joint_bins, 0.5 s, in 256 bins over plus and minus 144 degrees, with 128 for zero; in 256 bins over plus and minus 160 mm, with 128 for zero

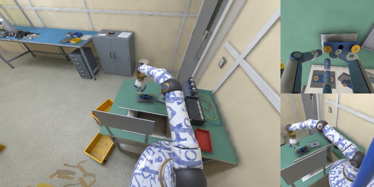R joints -12 63 36 54 -34 72 157, 608 284 107, 0 0 -100, -41 -91 0, 18, tips 0 -24 143, 12 7 140, -12 7 140. Torso joints 594. Base. Head 11 49. Camera 17 167 766, 65 13 -75, 20 -98 0

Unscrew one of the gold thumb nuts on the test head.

128 131 128 129 126 125 130 85 128 125 130 133 131 130 123 131 130 129 128 128 128 128 128
